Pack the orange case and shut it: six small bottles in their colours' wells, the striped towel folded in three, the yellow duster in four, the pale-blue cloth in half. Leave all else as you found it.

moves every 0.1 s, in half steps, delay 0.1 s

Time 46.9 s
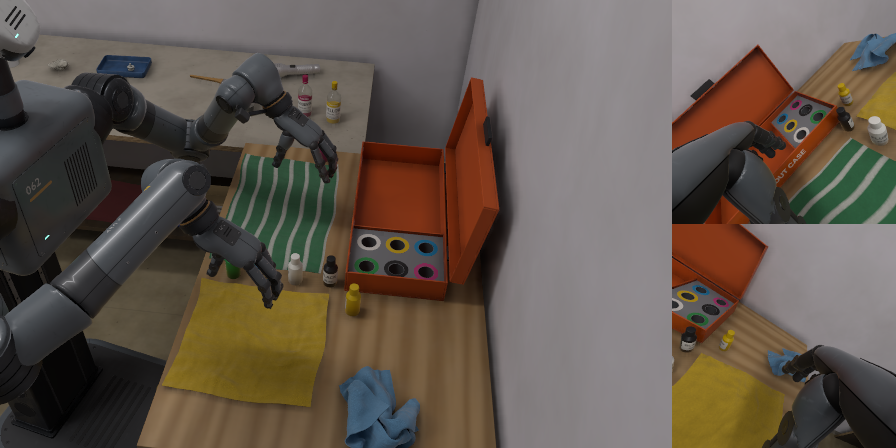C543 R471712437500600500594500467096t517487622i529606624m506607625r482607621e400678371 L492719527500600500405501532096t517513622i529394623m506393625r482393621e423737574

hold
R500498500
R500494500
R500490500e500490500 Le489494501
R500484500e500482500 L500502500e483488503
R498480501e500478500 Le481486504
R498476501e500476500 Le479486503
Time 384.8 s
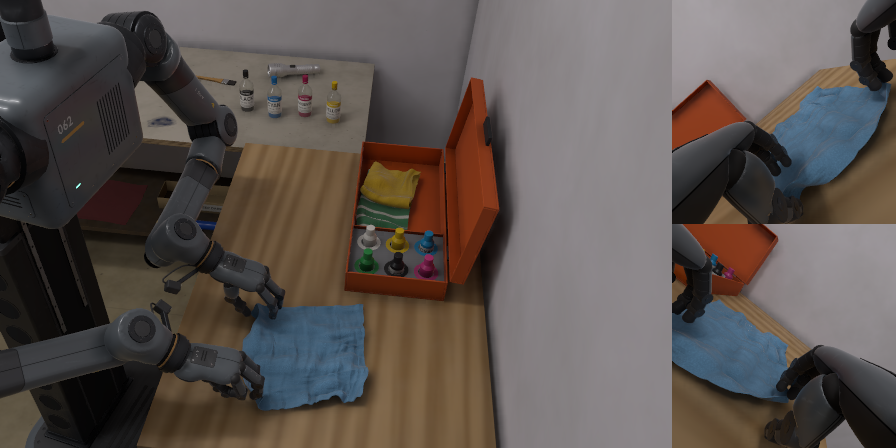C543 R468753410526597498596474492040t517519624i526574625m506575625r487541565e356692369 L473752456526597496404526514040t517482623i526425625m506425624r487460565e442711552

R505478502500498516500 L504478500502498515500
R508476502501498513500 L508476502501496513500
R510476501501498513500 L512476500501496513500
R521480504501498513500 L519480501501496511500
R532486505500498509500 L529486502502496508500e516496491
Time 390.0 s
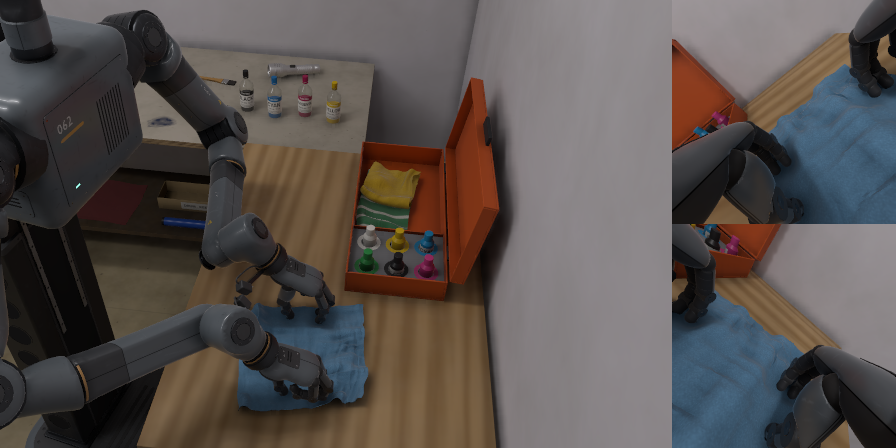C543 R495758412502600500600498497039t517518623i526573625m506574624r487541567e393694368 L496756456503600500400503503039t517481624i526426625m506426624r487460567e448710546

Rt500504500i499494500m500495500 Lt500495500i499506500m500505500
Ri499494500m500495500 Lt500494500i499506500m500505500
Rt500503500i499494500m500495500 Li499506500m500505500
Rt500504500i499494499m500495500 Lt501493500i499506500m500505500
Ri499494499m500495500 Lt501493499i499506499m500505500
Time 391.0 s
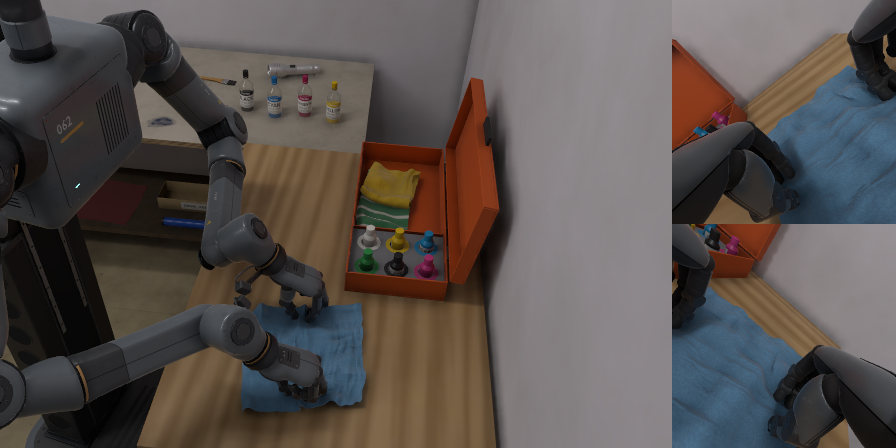C543 R495758412502600500600498497015t516527623i524558625m506559625r487541567e393694368 L495756456503600499400503503012t516471624i524444625m506442625r487460567e448710546

Rt501505500i499494500m500495500 Lt501492500i499506500m500505500
Rt501506500i499493500m500495500 Lt501492499i499506499m500505500
Rt501506500i499492499m500495500 Lt501491499m500506500
Rt500505500m500495500 Lt500491499i500503499m500506500
Rt500505500m500495500 Lm500505499
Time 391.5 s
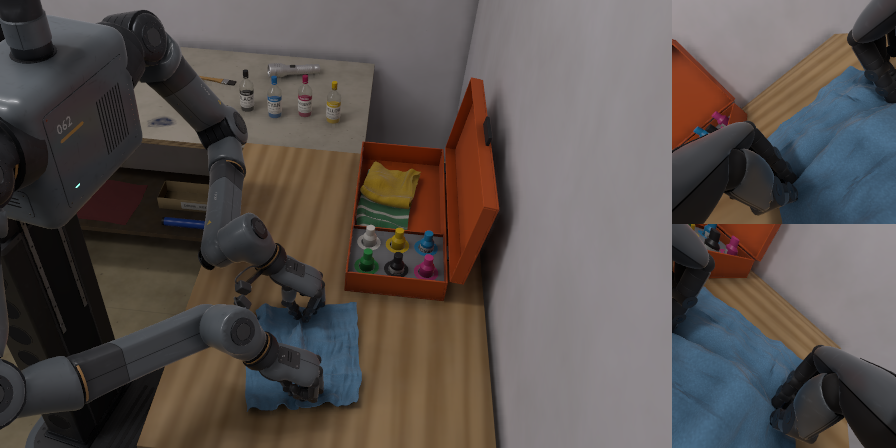C543 R495757412502600500600498497000t517534624i524550625m506551625r487541567e393694368 L495756456503600499400503503000t516465625i524450625m506449626r487460567e448710546

Rt500506500 Lt501490497i500504498m500504497
Rt500507499 Lt502482494i499509497m500508496r500500497
Rt501509498i500497499m500496498r500500499 Lt503475491i499512495m500511494
Rt502516495i499493498m500492496r500500497 Lt503475491i499513495m500511494r500500497
Rt503523492i499490496m500489494 Lr500500497
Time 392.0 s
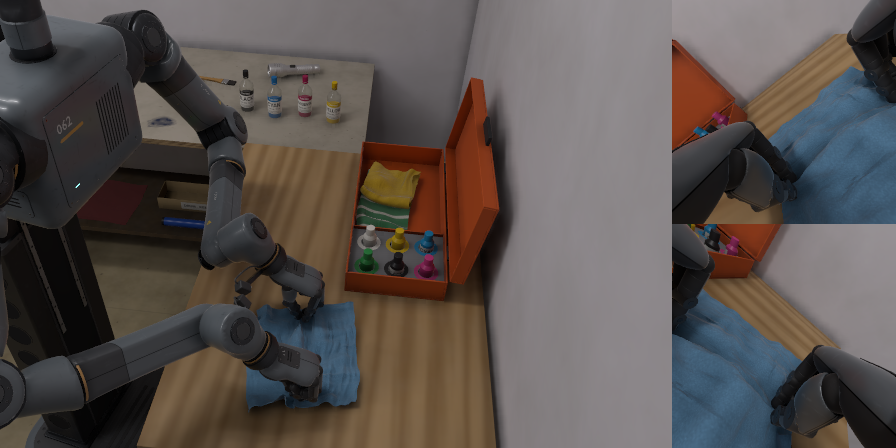C543 R495757412502600500600498497000t516535625i524548624m506549626r487541567e393694368 L495756456504600499400504503000t516463625i524450625m506451625r487460564e448710546

Rt503523491i499490496m500489493r500500497 Lr500500497
Rr500500497 Lr500500497
Rr500500497 Lr500500497
Rr500500497
Rr500500497 Lr500499498
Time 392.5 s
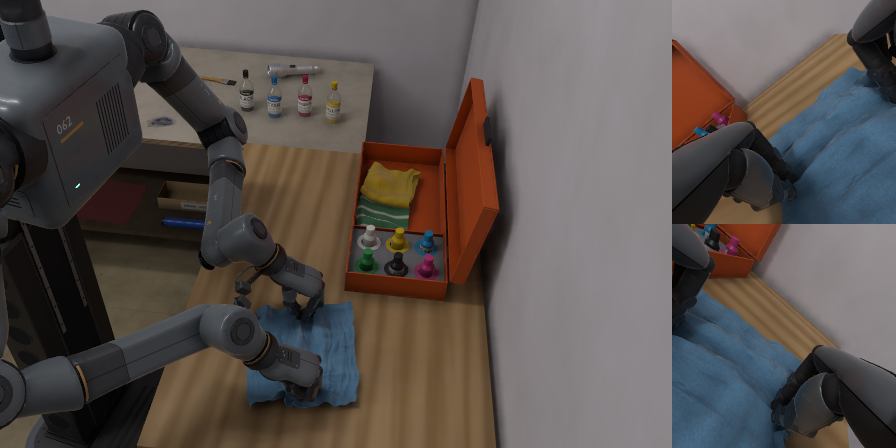C543 R495757412502600500600498497000t516537624i523545623m506549625r487541562e393694368 L496756456504600499400504503000t516463625i524450625m506451625r487460560e448710546

Lr500499498
Rr500501497
Lr500499499
hold
Rr500501499 Lr500499499
Lr500499499
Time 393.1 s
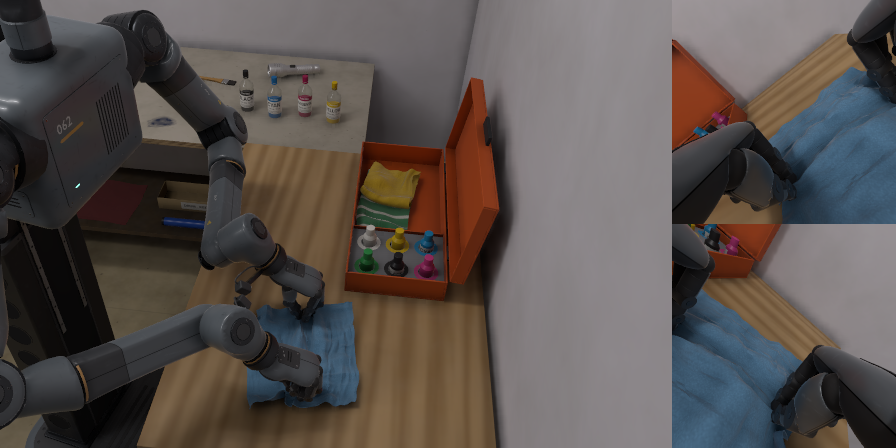C543 R495757412502600500600498497000t516537624i523545623m506549625r487542557e393694368 L496756456504600499400504503000t516463625i524450625m506451625r486458557e448710546

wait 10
R500498500 L501502502
R500492500 L501496502
R502486499 L501488502
R500478500 L501478502
R500476500 L500476500
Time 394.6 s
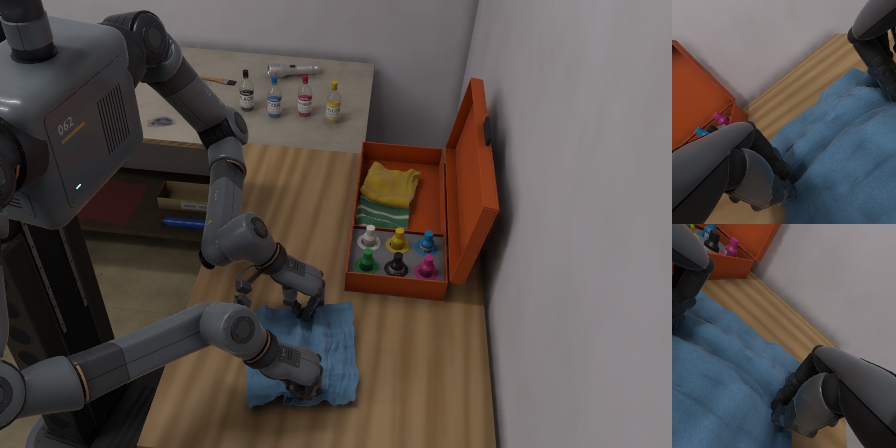C543 R495756412502600500600498497000t516537624i523545623m506549625r486543557e393693367 L496755456503600500400503503000t516463625i524450625m506451625r486457556e448710546

R500476500 L500476500
R500476500 L499476498
R500478500 L500478500
R500482500 L500482500
R500486500 L500488500
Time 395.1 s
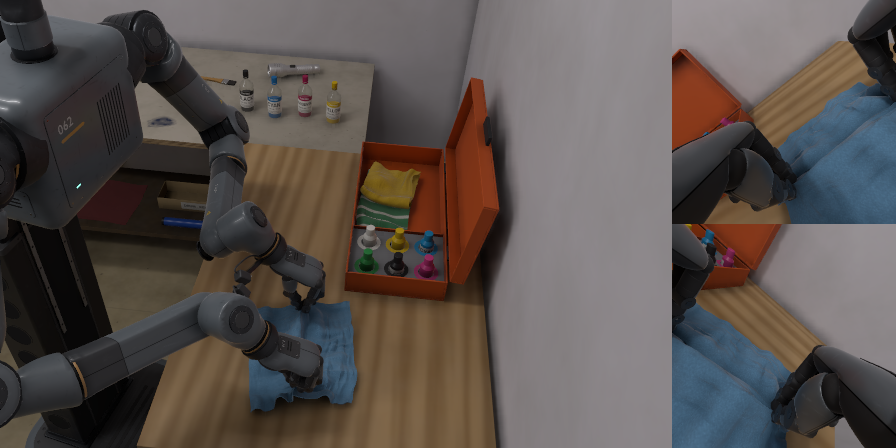C543 R495750412502600500600498497000t516537624i523545623m506549625r486543557e393691365 L496748456504600500400504503000t516463625i524450625m506451625r486457556e449709546

L500494500
hold
hold
R501492502 L502492499
R503482501 L502482499e511494499
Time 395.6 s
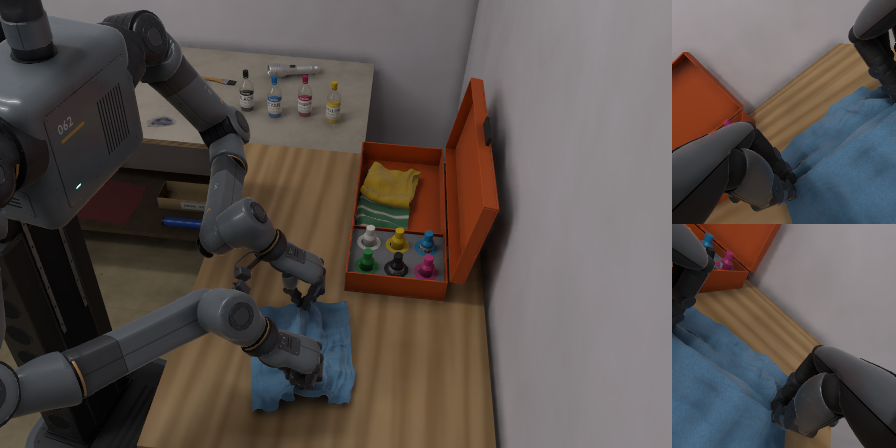C543 R495748412502600500600498497000t516537624i523545623m506549625r486543557e393691365 L496747457504600500400504503000t516463625i524450625m506451625r486457556e449709546

R504472500 L504472500
R506466499 L506466499
R506464499 L506462499
R506462499 L506462499
R504462500 L506462499
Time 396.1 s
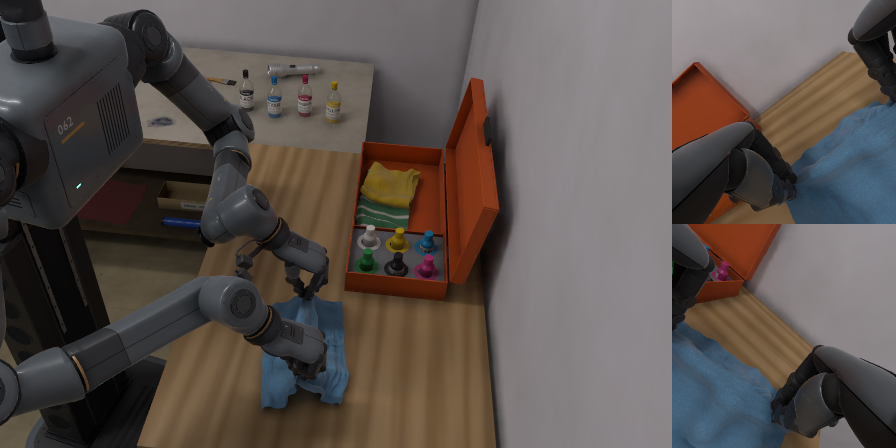C543 R497739412502600500600498497000t516537624i523545623m506549625r486543557e395688364 L497738456504600500400504503000t516463625i524450625m506451625r486457556e452708545

R504462500e513478490 L506462499
R507462501 L507462501
R506462499 L506462499
R506462499 L506462499
R506462499 L506462499
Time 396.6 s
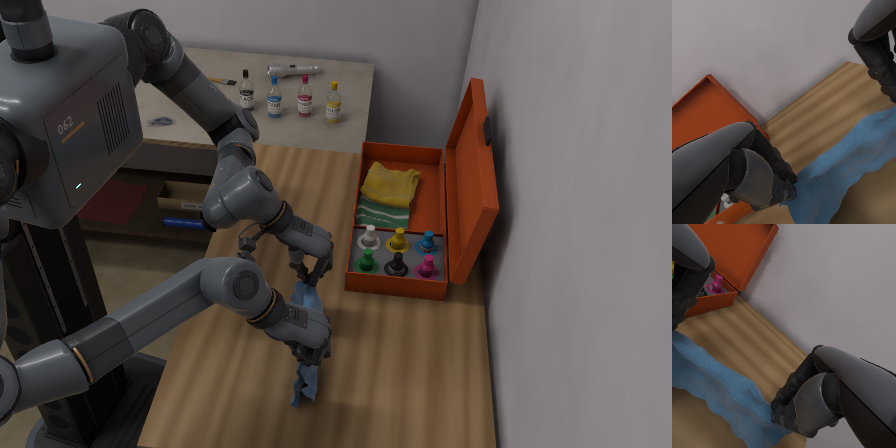C543 R498730411502600500600498497000t516537624i523545623m506549625r486543557e397683361 L499729456504600500400504503000t516463625i524450625m506451625r486457556e455707543

R506462499 L506462499e517490493
R505464502 L507464501
R504470500 L507470501
R504478500 L504480500
L502488499
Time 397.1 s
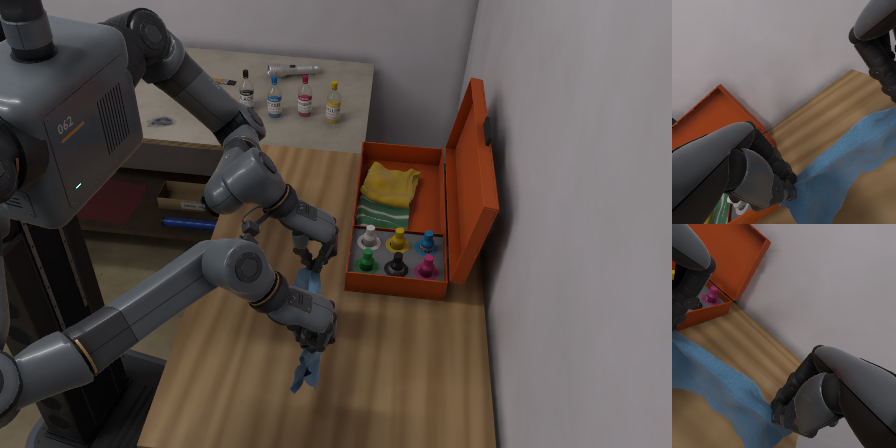C543 R500720411502600500600498497000t516537624i523545623m506549625r486543557e400680360 L501719456504600500400504503000t516463625i524450625m506451625r486457556e458705541

R500498500
hold
hold
hold
hold
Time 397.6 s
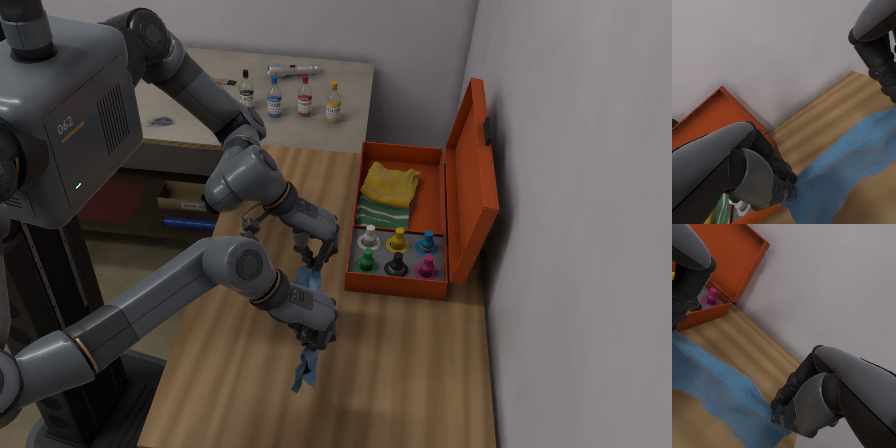C543 R500719411502600500600498497000t516537624i523545623m506549625r486543557e400679360 L501718456504600500400504503000t516463625i524450625m506451625r486457556e459704540

hold
hold
hold
hold
hold
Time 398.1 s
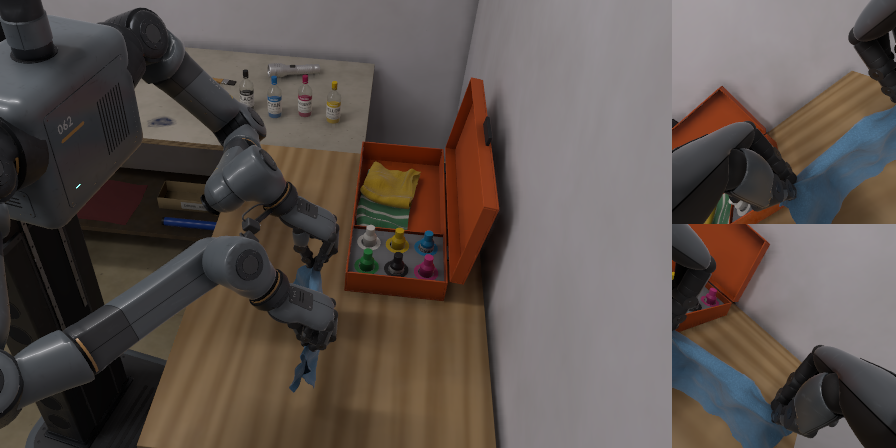C543 R500719411502600500600498497000t516537624i523545623m506549625r486543557e400680360 L501718456504600500400504503000t516463625i524450625m506451625r486457556e459704540

hold
hold
hold
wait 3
R500490500 L500490500499500498500
R500480500500498496500 L500480500500500496500
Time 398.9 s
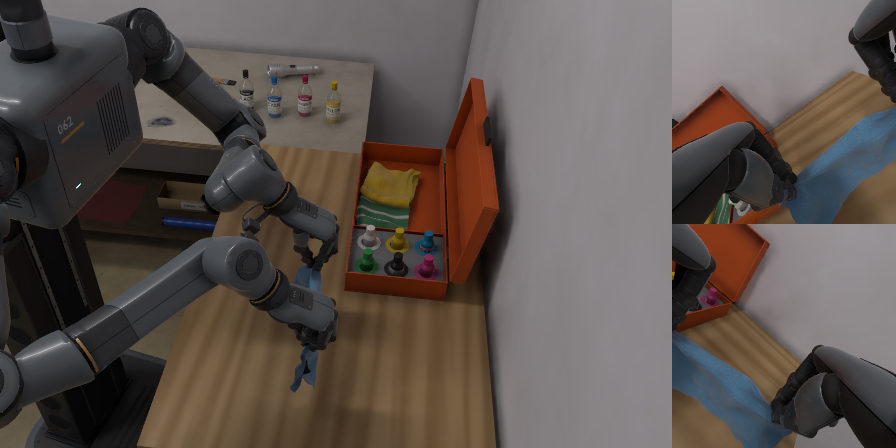C543 R500719411502600500600498497000t516537624i523545623m506549625r486543557e400680360 L501718456504600500400504503000t516463625i524450625m506451625r486457556e459704540

R502468499501498493500 L502470499502500495500
R502462499500500491500 L502462499501500493500
R502458499500502491500 L502458499501500493500
R501460502500500491500 L502458499499500494500
R503466501501500493500 L503466501499500494500
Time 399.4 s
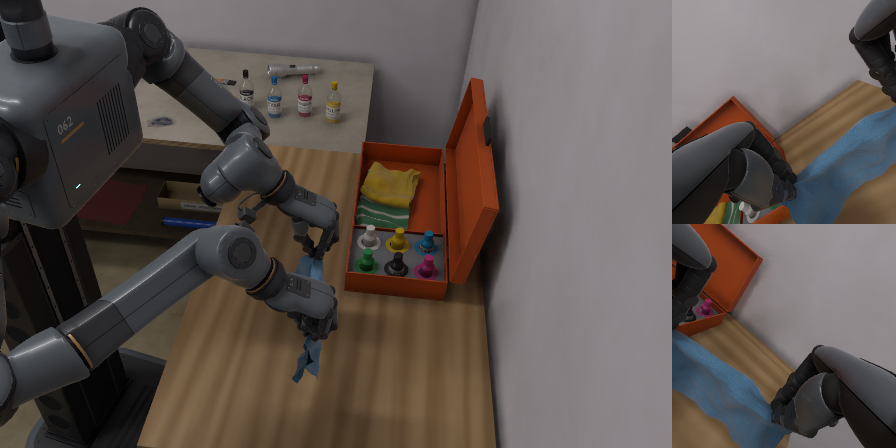C543 R501711411508600500600492497000t516537624i523545623m506549625r486543557e400677359 L501710456509600500400509503000t516463625i524451625m506451625r486457556e461703538

R502476499500500496500 L503476501
R500486500 L502488499501500497500
hold
hold
hold
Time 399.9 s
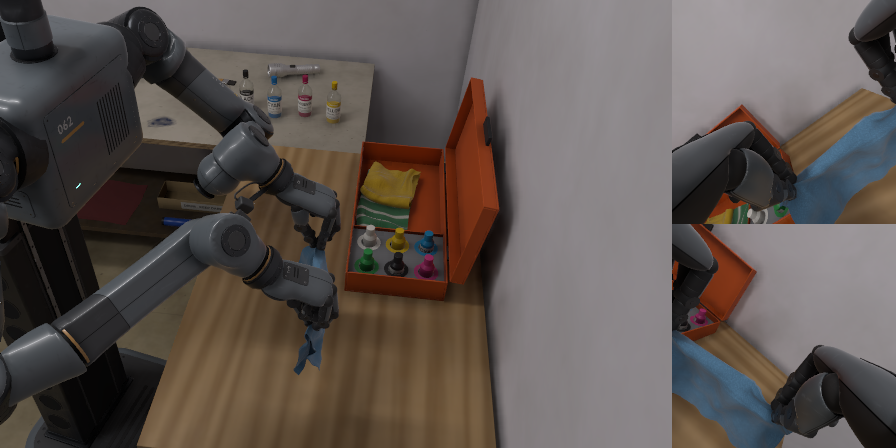C543 R501705411512599500599488497000t516537624i523545623m506549625r486543557e399676358 L502704456512599500401512503000t516463625i524451625m506451625r486457556e463702537

hold
B501500506
B503500518
R501500502 L501500502 B505500534
L503500505 B507500549
R503502505 Le503496505 B508500560
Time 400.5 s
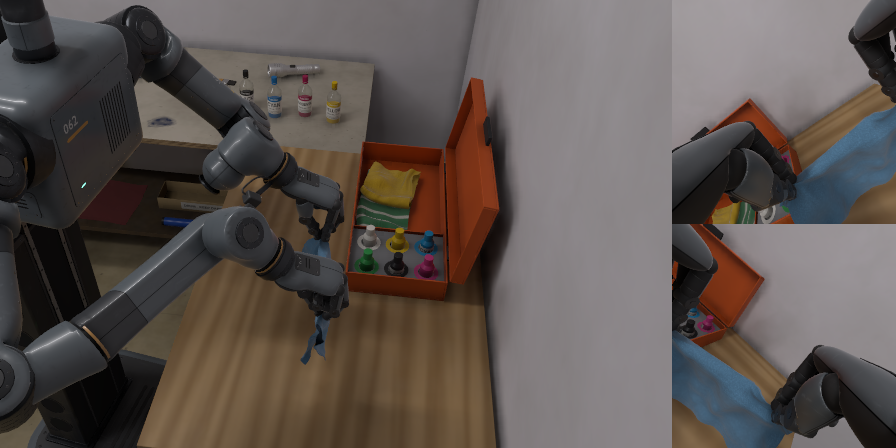C543 R507705419512599501599488504000t516537624i523545623m506549625r486543557e406676359 L504704463513599501401513497000t516463625i524451625m506451625r486457556e461702541

R503500505 B509501568
B510501572
B510501573
B510501569
B509501564
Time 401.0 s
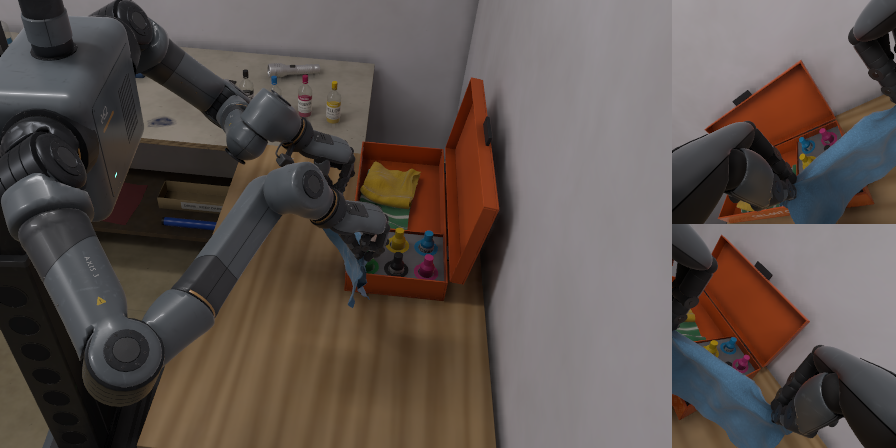C543 R524705454511599504595488529000t516537624i523545623m506549625r486543557e441676369 L510704496512599504405512471000t516463625i524450625m506452625r486457556e449701559

B508501555
Lm500510495 B506500543
B504500528
R498500497 B502500513
R499500494 L499498494
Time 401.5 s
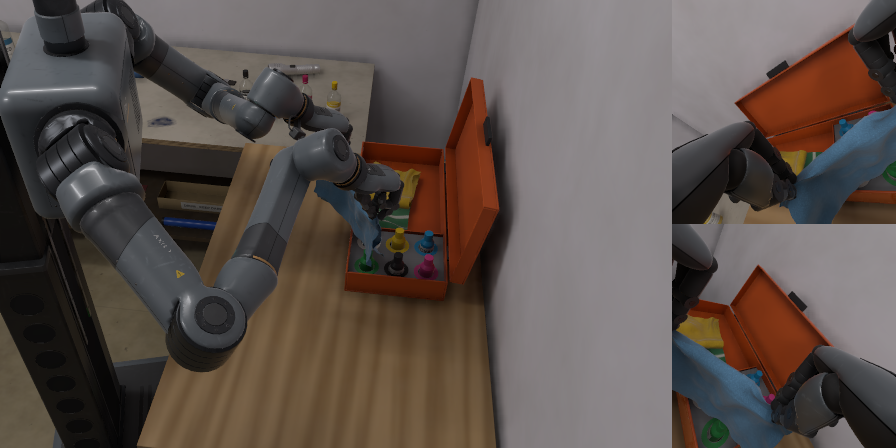C543 R530705478511599505589488545000t516537624i523545623m506549625r486543557e465676382 L509704517511599505411512456000t516463625i524451625m506452625r486457556e437701570

hold
hold
hold
hold
hold
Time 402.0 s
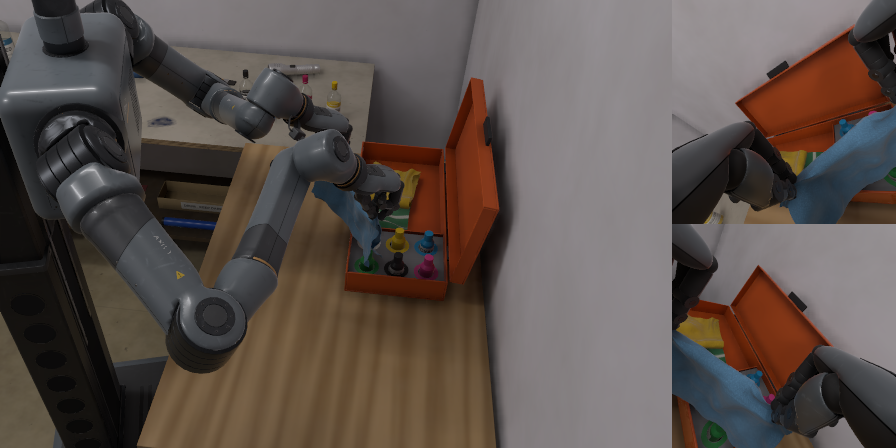C543 R530705477511599505589488544000t516537624i523545623m506549625r486543557e465676382 L509704516511599506411512456000t516463625i524451625m506452625r486457556e437701570

R498500501 L499500503
R494500510500504500500 L501500513500504500500
R487500526500508500500 L500500528500508500500
R481500543500512500500 L500502548500514500500
R475502553500514500500 L500504564500518500500
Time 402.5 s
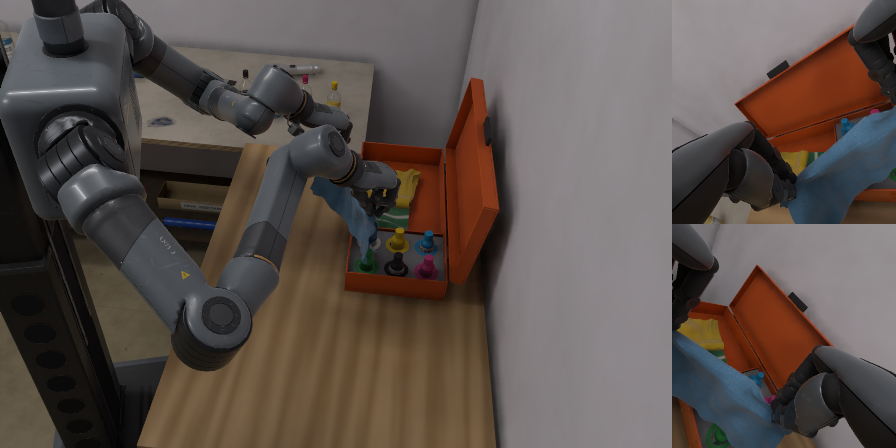C543 R528705480511599505591488541000t516537624i523545623m506549625r486543557e466678384 L509704520511599505409512460000t516463625i524451625m506452625r486457556e435701573

R473502557500516500500 L500504569500518500500
R473502557499518498500 L499502567499518498500
R472502555500516500500 L500502564499518498500
R472504555500516500500 L501504566500518500500e445478549
R474504556500516500500 L501504566500518500500
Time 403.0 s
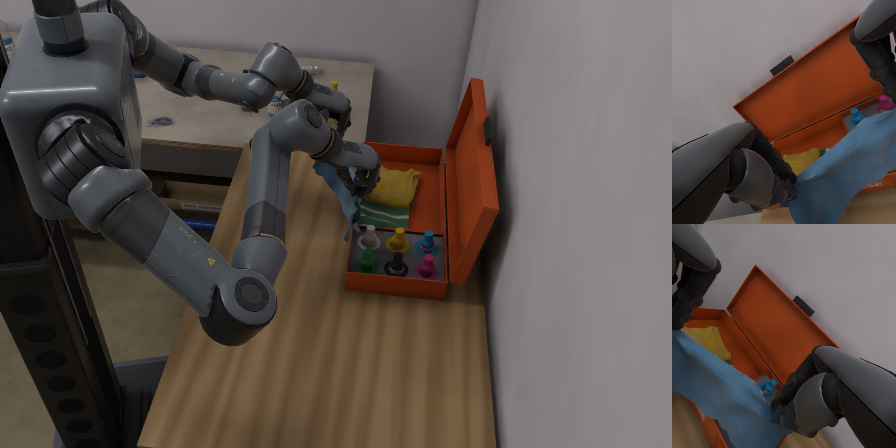C543 R521706496512599504596488527000t516537624i523545623m506549625r486543557e473685400 L510705538512599503404513476000t516463625i524451625m506452625r486457556e420698587

R475506558498516501500 L503504565500518500500
R476508559499518503500e519508574 L503506565498518501500
R476508559501518502500e516504576 L504508564498518501500
R476508559499518503500 L506508563501518502500
R477508561499516503500 L505508562501518502500m500510494
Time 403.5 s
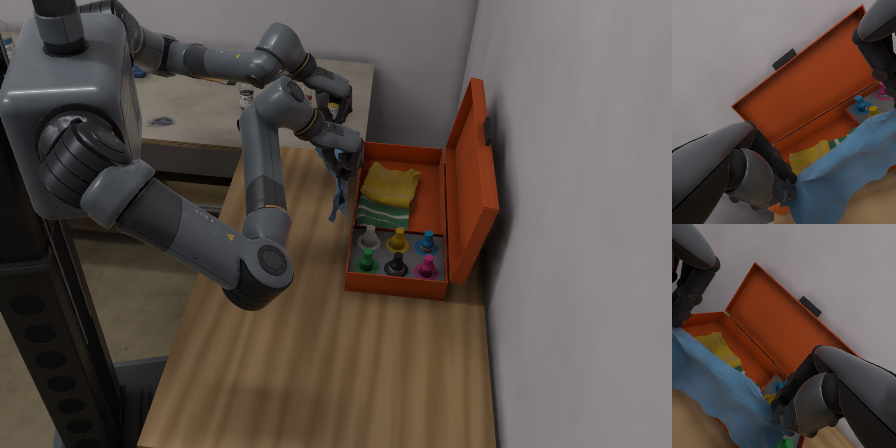C543 R515708512511599501599489510000t516537624i523545623m506549625r486543557e478688419 L511707556511599501401511493000t515463625i524451625m506452625r486457556e407692597

R477510561501516502500 L503510563499516503500
R477512561500518500500 L503510563498516501500
R476516559499518503500e497492575 L505512562500518500500
R479518556499518503500e506476563 L505520557501518502500
R486528540501512502500e509474541 L505528541501512502500
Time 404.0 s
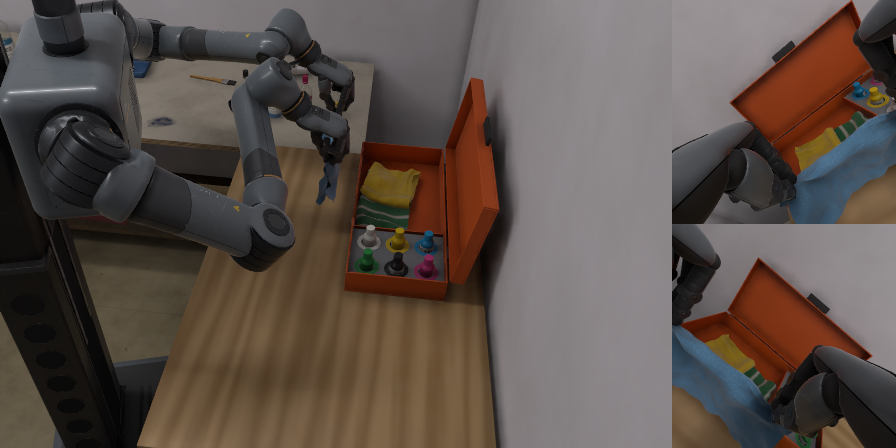C543 R508712528509600499599491494000t516537624i523545623m506549625r486543557e478689440 L512710573509600499401510510000t515463625i524451624m506452625r486457556e400686602

R493538525e510480517 L503536526501504502500
R497542511501500502500e511482503 L501542511
R499540503e511484499 L499542503501500502500
R500532500501500502500e505492497 L501534502
R500524500 L500526500
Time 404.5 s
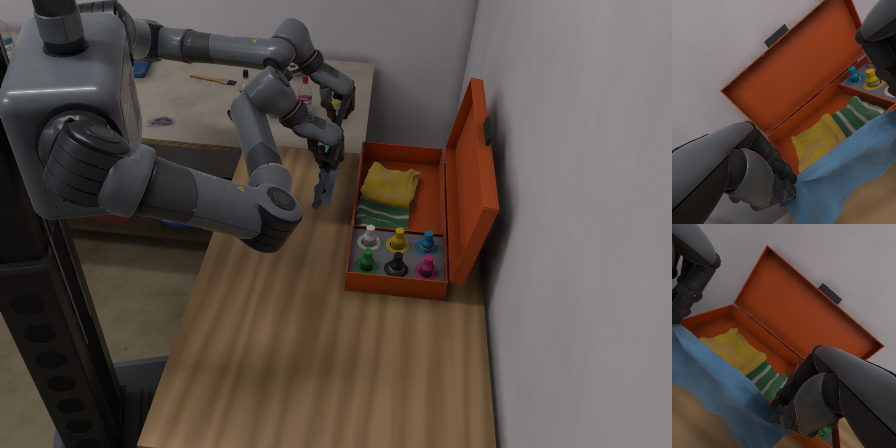C543 R507722533508600499599492490000t516537624i523545623m506549625r486543557e481683446 L513721578508600499401508514000t515463625i524451624m506452625r486457556e398686601

R500514500501500502500
L498504501
hold
hold
L500498500
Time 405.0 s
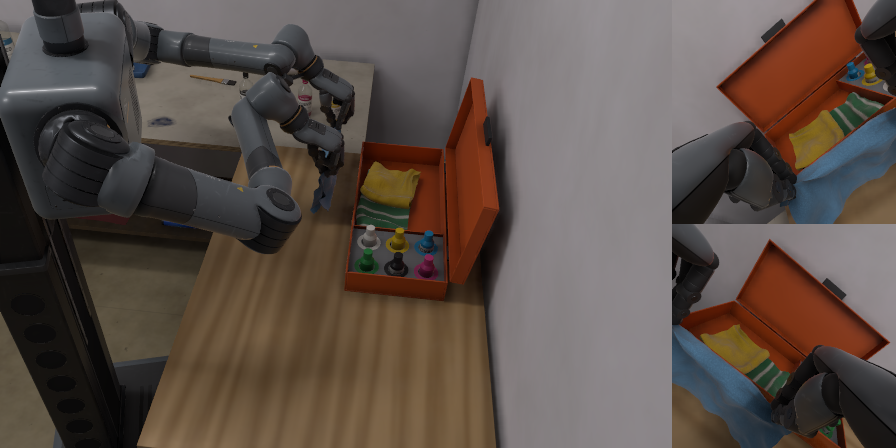C543 R507724533507600500599493490000t516537624i523545623m506549625r486543557e481684446 L513723578508600499401508514000t515463625i524451624m506452625r486457556e397687601

hold
hold
hold
R502500499 L502500499
R509502500 L509502500499500503500
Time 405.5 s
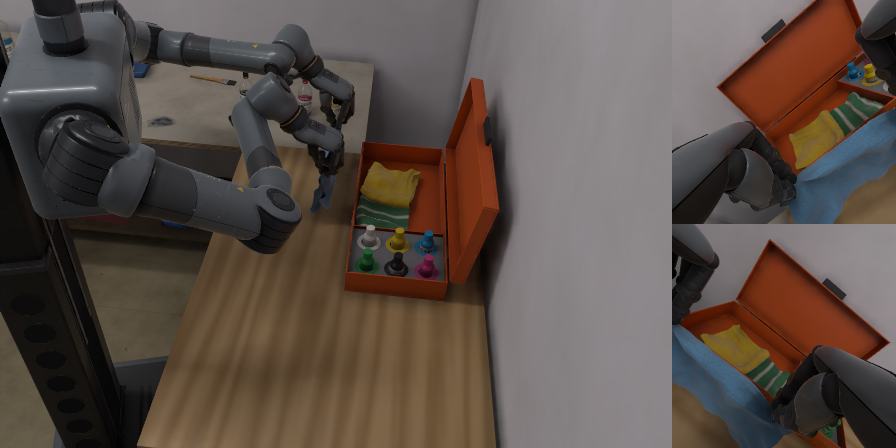C543 R507724534507600500599493490000t516537624i523545623m506549625r486543557e481684445 L513723578508600499401508514000t515463625i524451624m506452625r486457556e397687601

R518504499499500503500 L517504497
R530508497 L530508497
R539512496 L539512496501500502500
R544512496501500502500 L543510494
R542512497 L543510494501500502500
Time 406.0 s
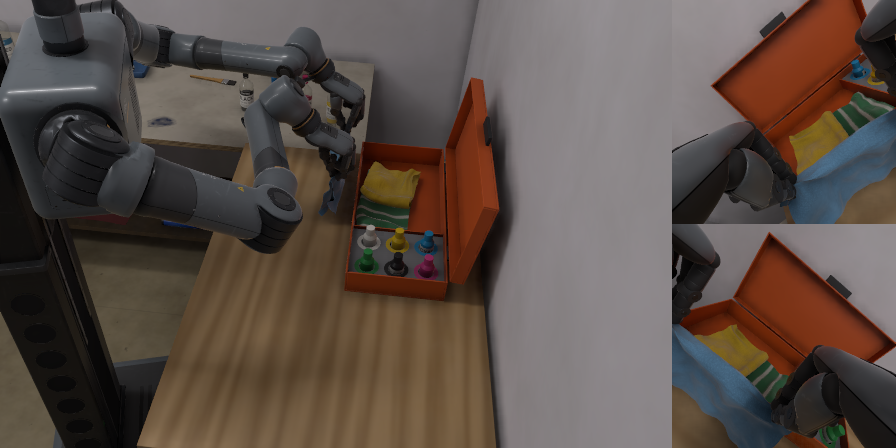C543 R514727533506600499599494490000t516537624i523545623m506549625r486543557e481683445 L520725577505600499401506514000t515463625i524451624m506452625r486457556e404688599

R541512495501500502500 L541510495
R541512495 L539510496501500502500
R539510496501500502500e507488501 L539510496
R537510497 L539512496501500502500
R537510497501500502500 L537512497
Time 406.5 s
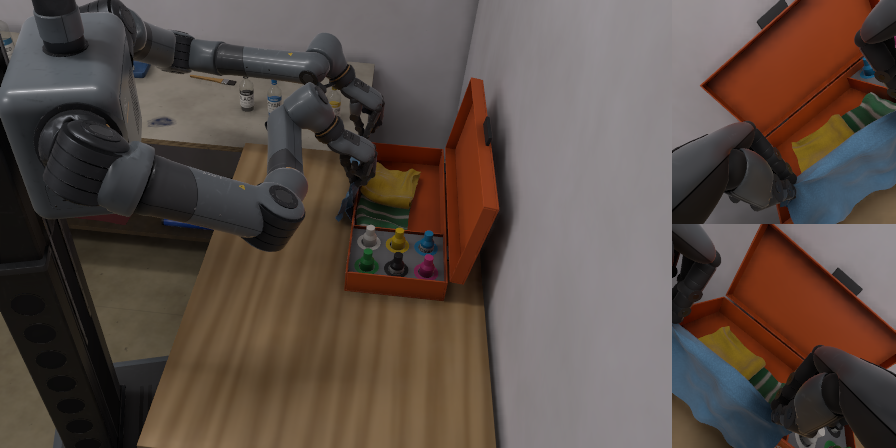C543 R525730532504600500599496490000t516537624i523545623m506549625r486543557e482681445 L531728576504600500401504514000t515463625i524451624m506452625r486457556e416690596

R536512495 L535510496
R534512495 L534510495500500500500
R534510495500500500500 L534512495
R535510496 L535510496500500500500
R535512496 L535510496
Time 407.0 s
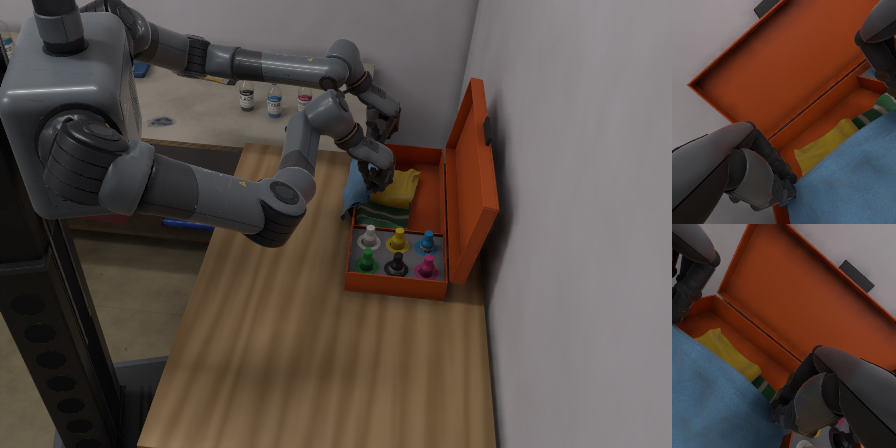C543 R534733531502600500599498490000t516537624i523545623m506549625r486543557e483680446 L540731575503600500401503514000t515463625i524451624m506452625r486457556e426690592

R535512496 L535512496500500500500
R534512495501500502500 L534514495
R532512496 L531512494501500502500
R528512496 L528510496
R526510497500500500500 L526510497t504476491
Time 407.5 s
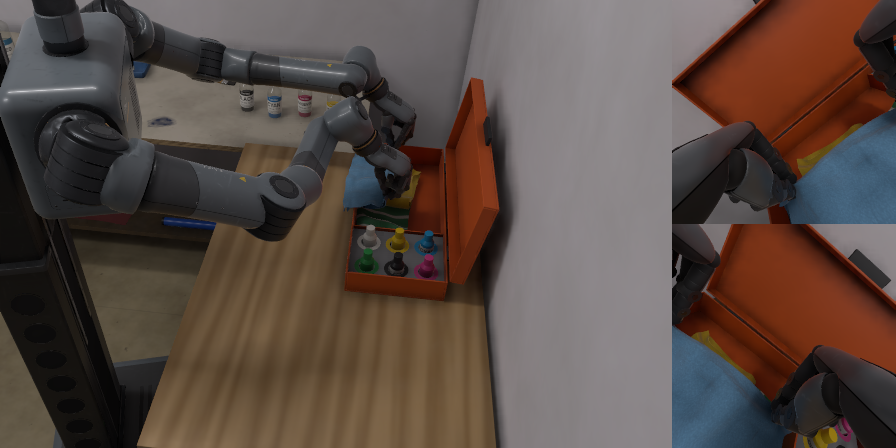C543 R544736529501600500599499489000t516537624i523545623m506549625r486543557e482679448 L550735574501600500401501514000t515463625i524451624m506452625r486457556e435689586

R526510497 L524510498
R524512498 L524510498500500500500
R524512498 L524512498
R526512497501500502500 L525512495
R526512497 L523514496501500502500
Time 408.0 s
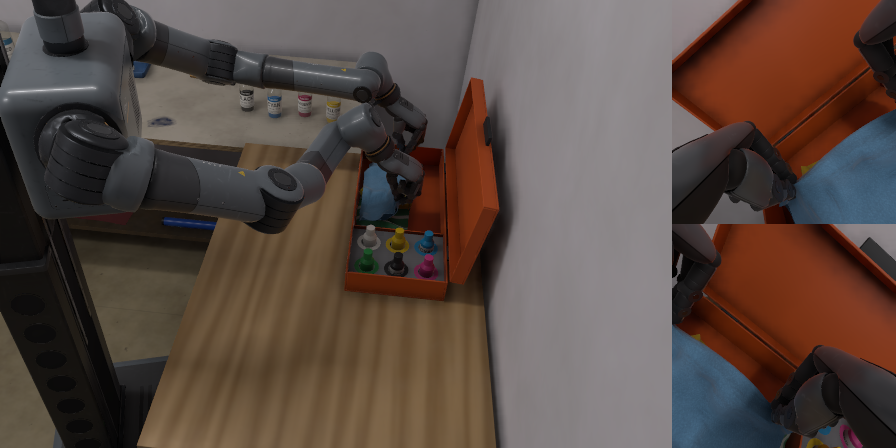C543 R551739529501600500599499490000t516537624i523545623m506549625r486543557e482678452 L557738573501600500401501514000t515462625i524451624m506452625r486457556e442688581

R521514497 L521514497
R519516496 L521514497
R517516497500500500500 L517516497
R515516498 L515516498
R513516499 L513516499
